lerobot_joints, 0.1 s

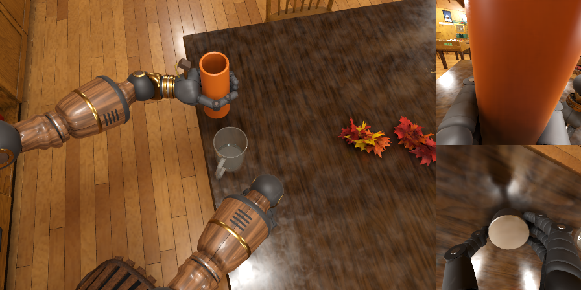R joints 31 6 44 5 -75 -75, 600 -301 776, 0 0 -100, 33 94 0, 64, tips 0 -41 145, 23 35 147, 0 41 147, -23 32 147. L joints 43 -12 28 95 -49 -22, 768 -98 1046, 53 -85 -2, -85 -53 0, 5, tips 0 18 141, 23 -5 142, 0 -5 142, -23 -5 141. Torso joints 906. Camera 389 -329 1701, 32 25 -91, 56 -83 -2
{"right_j1.pos": 30.6, "right_j2.pos": 5.9, "right_j3.pos": 44.2, "right_j4.pos": 5.3, "right_j5.pos": -74.9, "right_j6.pos": -75.2, "right_grip.pos": 51, "right_thumb_x.pos": 0.0, "right_thumb_y.pos": -40.6, "right_thumb_z.pos": 144.9, "right_index_x.pos": 23.0, "right_index_y.pos": 34.7, "right_index_z.pos": 146.7, "right_middle_x.pos": 0.0, "right_middle_y.pos": 41.2, "right_middle_z.pos": 146.6, "right_ring_x.pos": -23.0, "right_ring_y.pos": 32.3, "right_ring_z.pos": 146.5, "left_j1.pos": 43.3, "left_j2.pos": -11.8, "left_j3.pos": 28.3, "left_j4.pos": 95.1, "left_j5.pos": -49.0, "left_j6.pos": -22.4, "left_grip.pos": 4, "left_thumb_x.pos": 0.0, "left_thumb_y.pos": 17.5, "left_thumb_z.pos": 140.7, "left_index_x.pos": 23.0, "left_index_y.pos": -4.7, "left_index_z.pos": 142.2, "left_middle_x.pos": 0.0, "left_middle_y.pos": -4.9, "left_middle_z.pos": 142.0, "left_ring_x.pos": -23.0, "left_ring_y.pos": -4.8, "left_ring_z.pos": 141.2, "t1.pos": 906.1}

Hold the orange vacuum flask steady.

{"right_j1.pos": 28.9, "right_j2.pos": 6.1, "right_j3.pos": 49.9, "right_j4.pos": 5.5, "right_j5.pos": -78.9, "right_j6.pos": -74.8, "right_grip.pos": 65, "right_thumb_x.pos": 0.0, "right_thumb_y.pos": -52.6, "right_thumb_z.pos": 144.9, "right_index_x.pos": 23.0, "right_index_y.pos": 50.7, "right_index_z.pos": 146.7, "right_middle_x.pos": 0.0, "right_middle_y.pos": 52.2, "right_middle_z.pos": 146.6, "right_ring_x.pos": -23.0, "right_ring_y.pos": 50.3, "right_ring_z.pos": 146.5, "left_j1.pos": 42.8, "left_j2.pos": -11.8, "left_j3.pos": 29.5, "left_j4.pos": 94.0, "left_j5.pos": -48.8, "left_j6.pos": -21.3, "left_grip.pos": 0, "left_thumb_x.pos": 0.0, "left_thumb_y.pos": 3.1, "left_thumb_z.pos": 136.4, "left_index_x.pos": 23.0, "left_index_y.pos": 0.5, "left_index_z.pos": 140.7, "left_middle_x.pos": 0.0, "left_middle_y.pos": 2.6, "left_middle_z.pos": 139.4, "left_ring_x.pos": -23.0, "left_ring_y.pos": 2.4, "left_ring_z.pos": 138.9, "t1.pos": 906.3}
